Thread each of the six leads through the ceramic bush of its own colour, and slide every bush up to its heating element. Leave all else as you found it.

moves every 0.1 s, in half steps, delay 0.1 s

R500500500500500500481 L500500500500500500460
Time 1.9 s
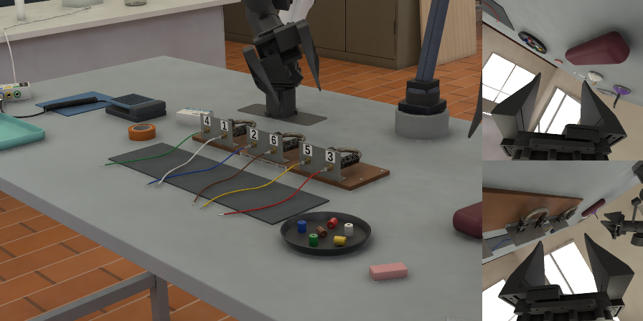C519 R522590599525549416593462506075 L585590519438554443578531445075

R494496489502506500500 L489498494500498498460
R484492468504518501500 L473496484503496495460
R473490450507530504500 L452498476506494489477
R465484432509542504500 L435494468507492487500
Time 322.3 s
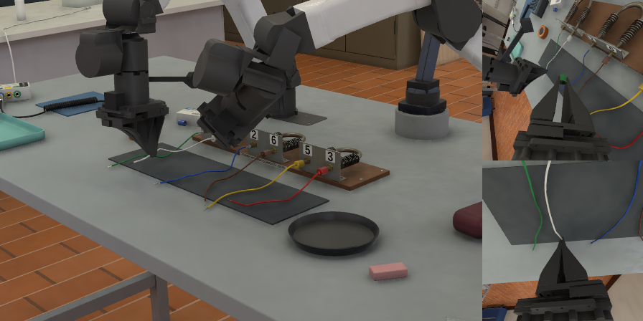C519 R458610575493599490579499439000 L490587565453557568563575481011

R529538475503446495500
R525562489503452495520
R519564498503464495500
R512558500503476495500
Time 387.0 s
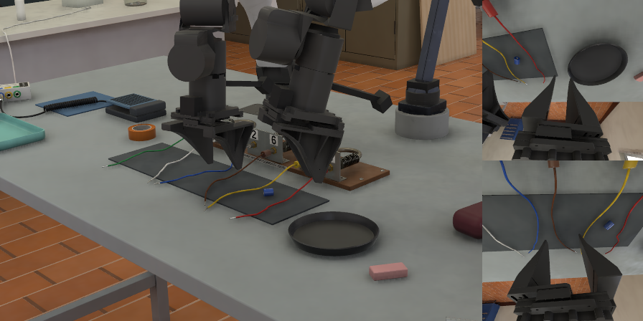C519 R486607556490599487572499431056 L518599522468594489532501405025

R446484546498566502500 L464518566503530495500
R450484555502566500500 L463522564503528495500
R450484555504566501500 L457526563503526496500
R450484553504566501500 L449530559502524500500
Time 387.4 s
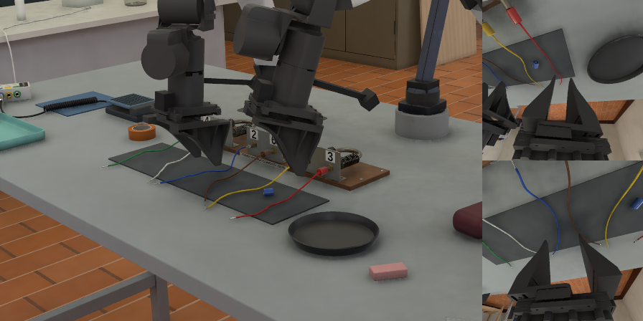C519 R478607563488599492550499413056 L512600531467594493521500402025

R450484555504564501500 L448534555502520502500
R452484554504564499500 L445538548499516504500
R458484549504558501500 L447542540
R465486542504550501500 L451540533499506506500
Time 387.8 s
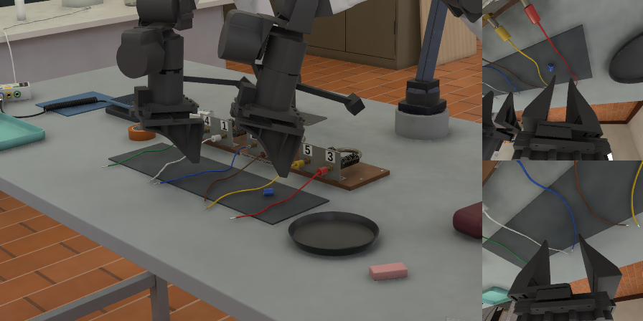C519 R471608569488599497523500403056 L507604538467594496513500401025

R479486533504536501500 L459532522
hold
hold
hold
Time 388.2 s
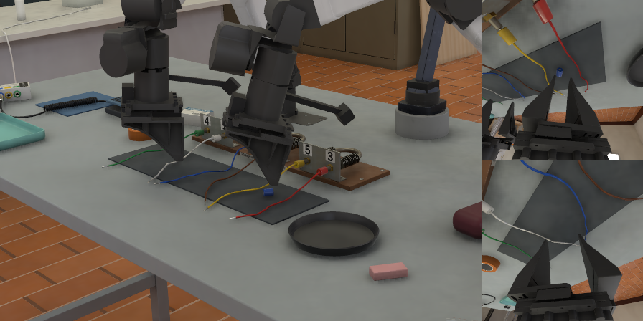C519 R467608572488599500507501400056 L504608542466594496510500401025

hold
R501484516502506502500
hold
hold
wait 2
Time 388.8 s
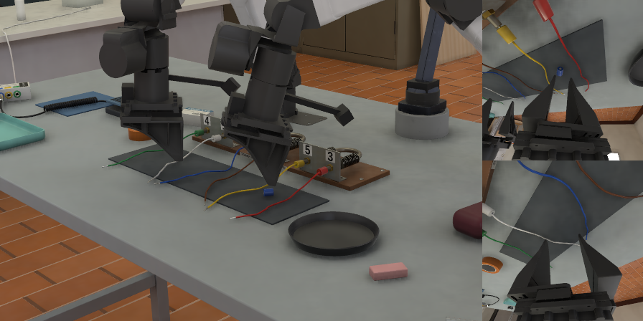C519 R467608572489599500505501400056 L504607541466594496510500401025

hold
L471524504499494504500
L466538507497490504500
L474556509498490500500
L490568510497492495500
L498560508
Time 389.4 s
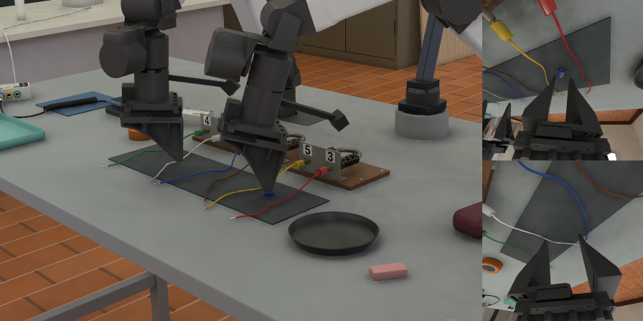C519 R467608572489599500505501400056 L502611542466594495513500401025

hold
L502538502499496496500
hold
hold
L497512504500498500484
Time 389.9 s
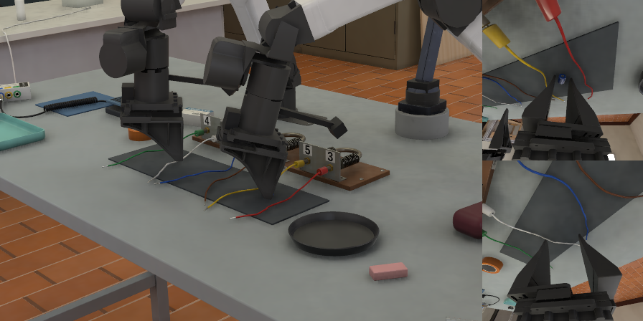C519 R467608572489599500505501400056 L502613542467594495514500401025

L495496503500500502500
L493494503
L493494503502500502497
hold
L493494505502500502497
L493494505502500502497
L493494505502500502497
L495494505502500502497
L495494505502500502497
L495494505502500502497
R500486512 L495488503501500504497
R499494504504502503500 L501456504509498508497
R497502493504502501500 L505420503517496516497
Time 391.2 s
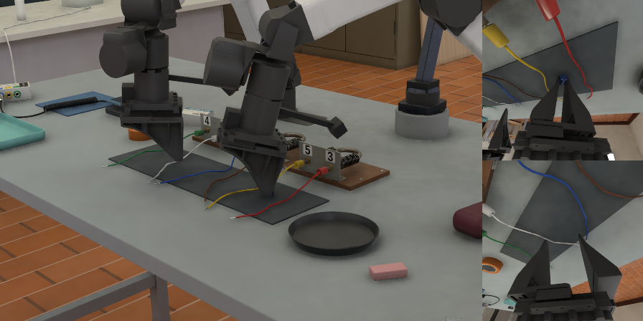C519 R467608572489599500505501400056 L502613542466594495514500401011

R497504485 L493398505525496528497
R496504479 L477380503533494539497
R498508479 L465382499538494546497
R503512484 L455398499539494549497
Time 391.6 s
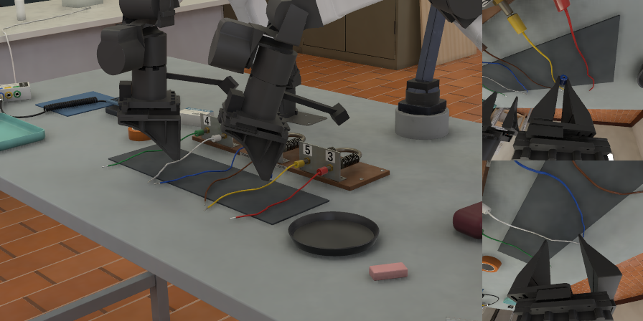C519 R466607569488599499505499400056 L500601542456590504515512402011

R507512487 L452416505541496547497
R507508487 L453424511543498548497
R505508485506502501500 L451422512543498548497
R505508485 L451412512543498550497
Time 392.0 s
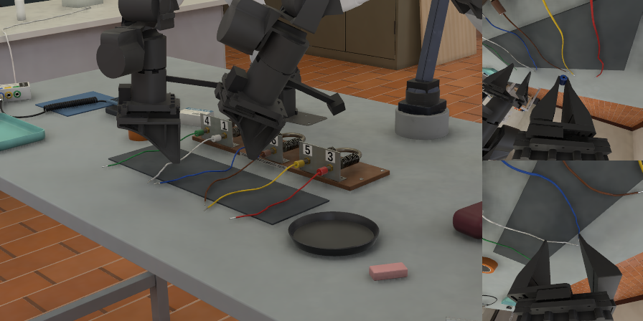C519 R467608567488599499505500400056 L496595541442580518514531406011

R505510485 L445400509542498553497
R505512485 L445392507542498555497
R505512487 L445390507542500555497
R507510487 L448392506540500553497
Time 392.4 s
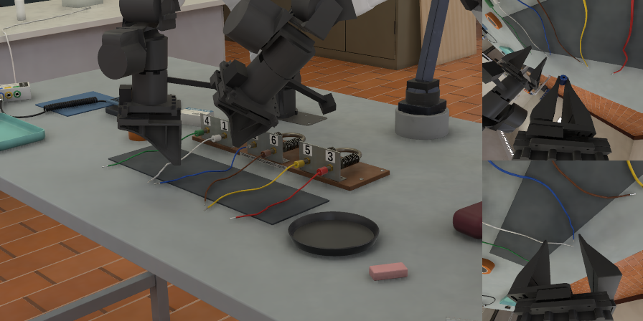C519 R468608564488599499505499400056 L489588542428563529509550414011

R507510487 L450396506541500551497
R507508485 L452402505541500549497
R507508487 L453424503544498546497
R507510487506502501500 L451446498545498542497
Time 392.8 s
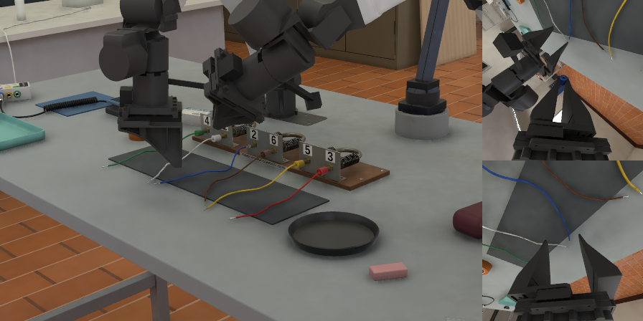C519 R468608561488599499505499400056 L483580542418544537500565424011

R504510491 L458456498542498537504
R504510493 L464466495536500532500
L474482497
hold
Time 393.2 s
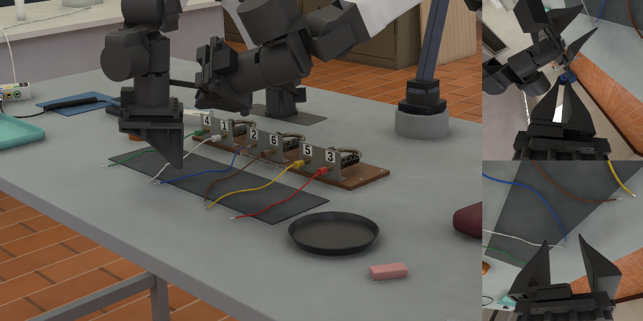C519 R469607560487599498505499400056 L478572542412523541490575435011

L493512496
hold
hold
hold
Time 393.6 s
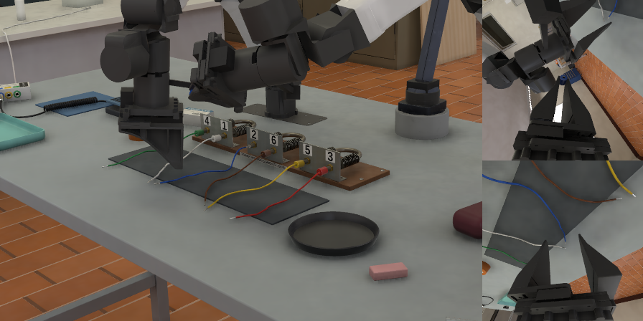C519 R469607560487599499505499400056 L477570542412519543487577437011

hold
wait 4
R508530502504492499464
R514550503505484497500
R522562504505478495500
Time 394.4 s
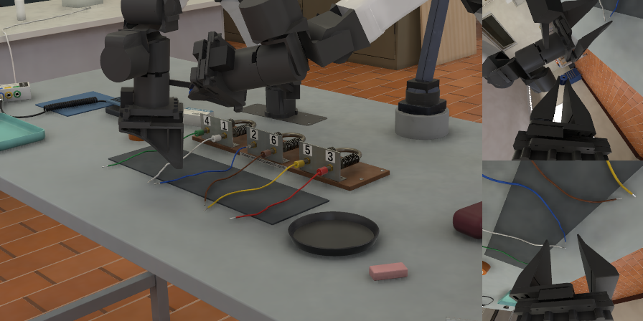C519 R469608560487599498505499400029 L477570542412519543486577438011

R525570507503474495500
R520562500
R513554495
R506544489
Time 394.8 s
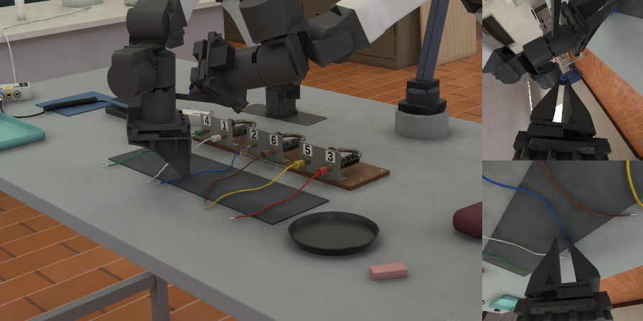C519 R472615562489599500514502401020 L477570542412519543486577438011

R504540489
R506540493
R509542498501494496500
hold
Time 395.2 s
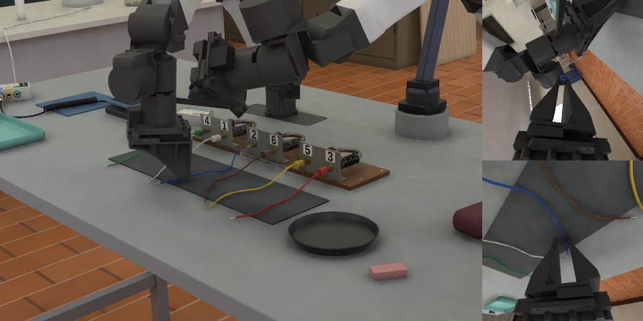C519 R471615561488599498515500401020 L477570542412519543486577438011

hold
R509542498501496496480
hold
hold
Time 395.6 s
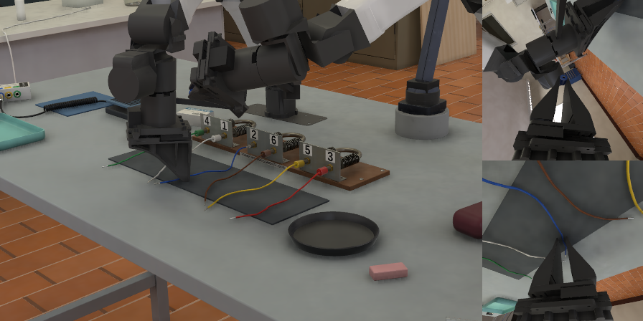C519 R471615560489599497516499401000 L477570542412519543486577438011

hold
hold
hold
hold
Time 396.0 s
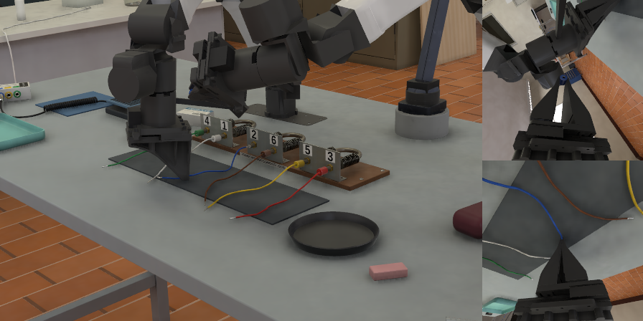C519 R471615560489599497516499401000 L477570542412519543486577438011

hold
R504500503494492507500 L499528494
R501464504484486517500 L497528493505500497500
R503442507474478525500 L497526493
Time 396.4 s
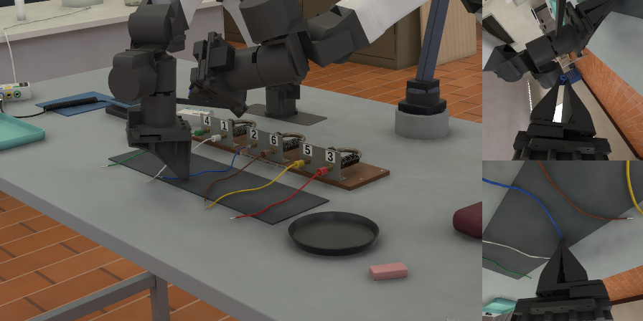C519 R471615560487599495517497402000 L477570542412519543486577438011

R506428511471470531500 L495526495
R504422503464466536500 L486524507507504495500
R496428491458466538500 L475524522510506492500
R494442491458466538500 L462524535510510492500
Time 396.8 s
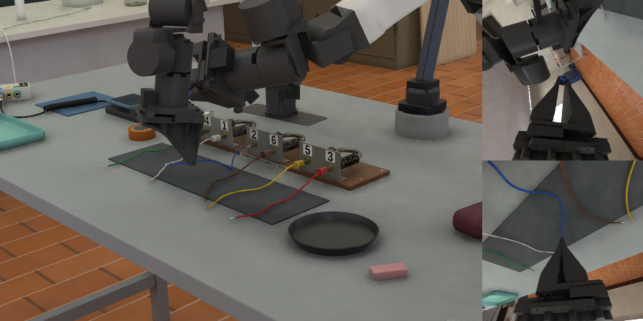C519 R474607564478596482530489405000 L476571543412519543487578439011

R493454493460466539500 L453522541512512492500
R496456491460464539500 L450522553512514490500
R500452488458464538500 L450530557515514489500
R503446484456462538500 L452538556515514487500
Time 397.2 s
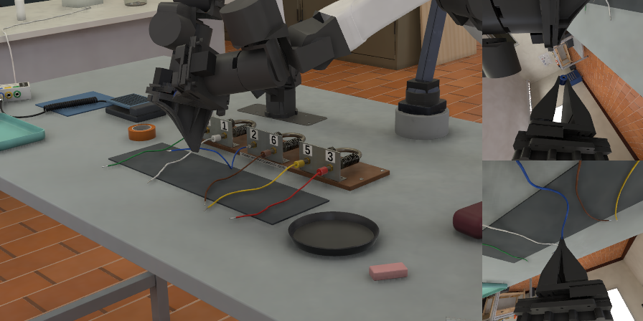C519 R476603567470589465545481413000 L469571547413517547484579441011

R504444482454460536500 L453544552517512485500
R506444483454460536500 L454546548517512485500
R507446485456460536500 L456542548517512485500
R506448489456462536500 L463540554515512485500
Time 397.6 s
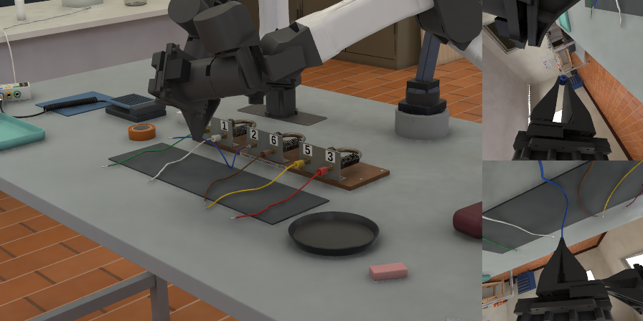C519 R477598568464576446561475425000 L461573553416516551482582445011

R504448491456462536500 L474536558515512487500
R504448491459466532500 L490514557509508494500
R502452488463470529500 L504492550506502501500
R499458484471476523500 L507484536
